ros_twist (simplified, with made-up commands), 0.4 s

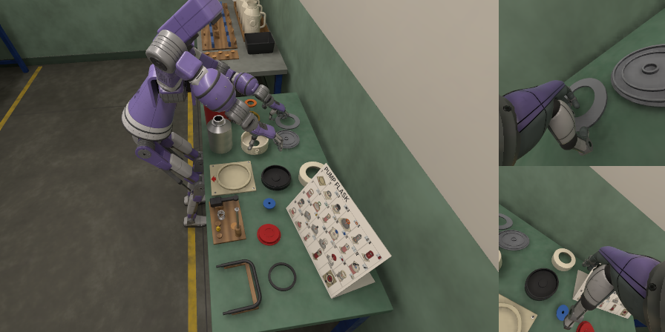R 407 -415 317, 0 0 -100, 100 0 0, 96, tips 15 -12 123, 21 106 124, 4 106 125, -13 107 122. L 597 98 16, 1 0 -100, -100 0 -1, 26, tips 16 -19 107, 16 -76 107, 6 -44 74, -10 -40 67. Base. Camera 227 -1224 1122, 10 66 -75, 99 -14 0

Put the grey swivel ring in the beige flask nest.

right_twist: {linear: {x: 0.000, y: 0.000, z: 0.000}, angular: {x: 0.00, y: 0.00, z: 0.00}}
right_gripper: {position: 0.096}
right_thumb: {thumb_x: 0.000, thumb_y: 0.000, thumb_z: 0.000}
right_index: {index_x: 0.000, index_y: 0.000, index_z: 0.000}
right_middle: {middle_x: 0.000, middle_y: 0.000, middle_z: 0.000}
right_ring: {ring_x: 0.000, ring_y: 0.000, ring_z: 0.000}
left_twist: {linear: {x: -0.002, y: -0.002, z: -0.022}, angular: {x: -0.01, y: -0.01, z: 0.01}}
left_gripper: {position: 0.026}
left_thumb: {thumb_x: 0.000, thumb_y: 0.000, thumb_z: 0.000}
left_index: {index_x: 0.000, index_y: 0.000, index_z: 0.000}
left_middle: {middle_x: 0.000, middle_y: 0.000, middle_z: 0.000}
left_ring: {ring_x: 0.000, ring_y: 0.000, ring_z: 0.000}
cmd_vel: {linear: {x: 0.000, y: 0.000}, angular: {z: 0.000}}
